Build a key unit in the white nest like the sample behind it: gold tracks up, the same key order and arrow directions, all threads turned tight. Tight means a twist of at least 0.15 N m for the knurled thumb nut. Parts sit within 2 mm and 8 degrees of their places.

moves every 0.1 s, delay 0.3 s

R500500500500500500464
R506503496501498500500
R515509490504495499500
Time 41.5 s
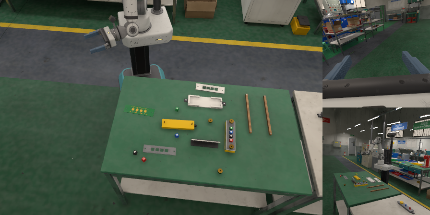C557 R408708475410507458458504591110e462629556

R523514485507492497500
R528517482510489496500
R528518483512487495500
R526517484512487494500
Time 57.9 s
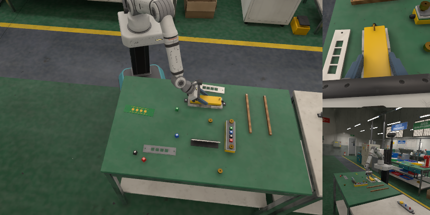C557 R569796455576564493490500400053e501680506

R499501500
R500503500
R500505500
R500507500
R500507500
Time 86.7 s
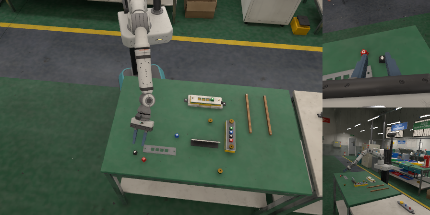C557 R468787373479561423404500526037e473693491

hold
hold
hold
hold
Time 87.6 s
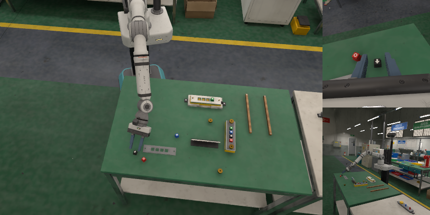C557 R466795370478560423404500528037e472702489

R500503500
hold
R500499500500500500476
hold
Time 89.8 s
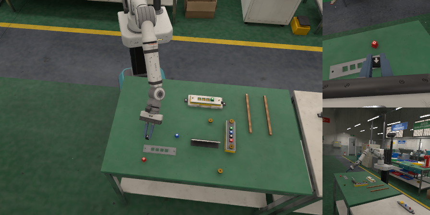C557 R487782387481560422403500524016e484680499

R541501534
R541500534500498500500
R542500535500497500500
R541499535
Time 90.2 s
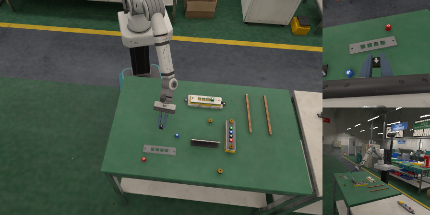C557 R505782403484560422402500520016e495675506

R541500534500498500500
R542500534500497500500
R541500534
R541500534501498500500
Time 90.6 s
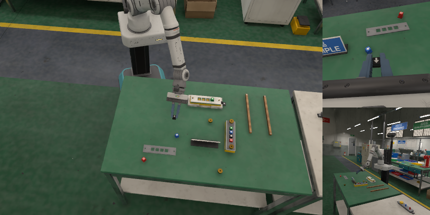C557 R523782418486560421402500517016e505671513

R542501535501497500500
R541500535500497500500
R541500535500498500500
R540501533500498500500
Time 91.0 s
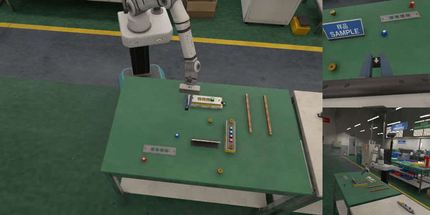C557 R541782433489560421401500514016e516670522

R535508529
R527514523
R516517513
R507515504
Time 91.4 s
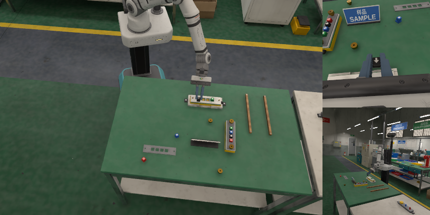C557 R559783448492560420401500510016e526671531

R501509500
R500503500
hold
hold
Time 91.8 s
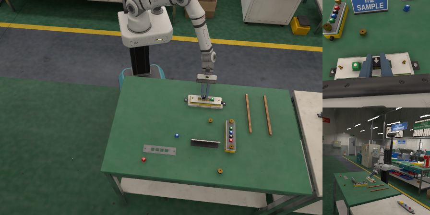C557 R564790453492560420401500510016e530676531

R500500500500499500500
R500501500
R500503500
R500505500
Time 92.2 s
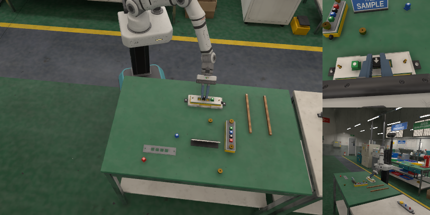C557 R564790453492560420400500510016e530676531

R500506500
R500505500
hold
hold
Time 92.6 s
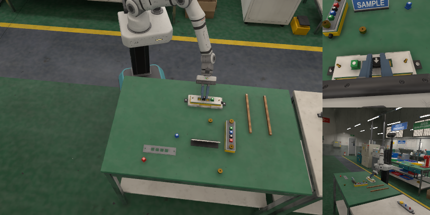C557 R565792453493560420400500509016e531677531

R500500500500500500510
hold
hold
hold
hold
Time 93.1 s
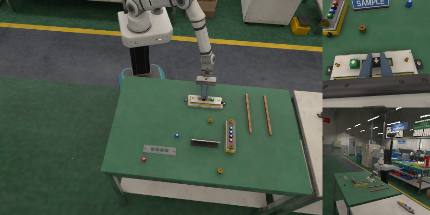C557 R565793453493560420400500509016e531678531

hold
R499492501
R498482502
R495469506
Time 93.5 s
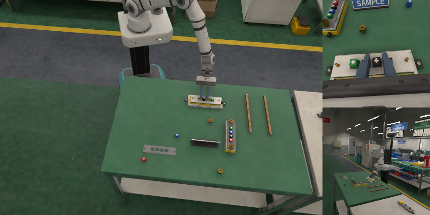C557 R565793453493560420400500509026e531678531

R491460512
R486456518
R482456523
R479457525
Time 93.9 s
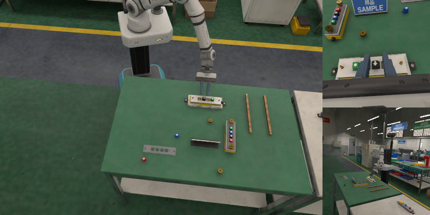C557 R562781455493560420400500509026e526667535

R478458527
R477459527
R478460527
R478460528
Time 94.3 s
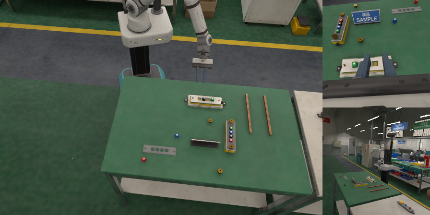C557 R554762466493560420400500509026e515650546

R478460528
R479463525
R482468521
R488476516
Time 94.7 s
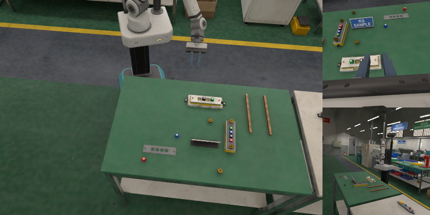C557 R544744478493560420400500509026e500636559

R492483511
R495492505
hold
hold
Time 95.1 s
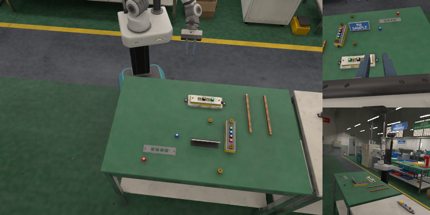C557 R538733485493560420400500509026e489630568

hold
hold
R500503500e500503500
R501508500e500509500
